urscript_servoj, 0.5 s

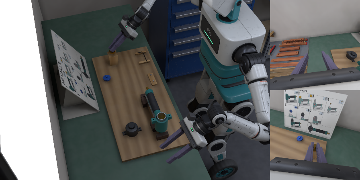R joints 87 71 -97 117 -133 47 54, 578 -291 129, 73 13 -67, 17 -99 0, 13. L joints 9 63 20 113 59 -77 -166, 531 491 233, 77 5 -64, 6 -100 0, 60. Torso joints 391. Base. Camera 817 1167 1487, -16 -63 -76, -96 27 -3
servoj([1.5198, 1.2314, -1.6893, 2.0395, -2.3139, 0.8192, 0.9464]) # right
rq_move(230) # right
servoj([0.1556, 1.1053, 0.3546, 1.9653, 1.0339, -1.3499, -2.8917]) # left
rq_move(135) # left
set_torso([0.391])
set_base([0.000, 0.000, 0.0000])

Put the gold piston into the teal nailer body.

servoj([1.6494, 1.2128, -1.5818, 2.0727, -2.0790, 0.9653, 0.8026]) # right
rq_move(255) # right
servoj([0.1556, 1.1050, 0.3546, 1.9644, 1.0340, -1.3495, -2.8924]) # left
set_base([0.000, 0.000, -0.0001])
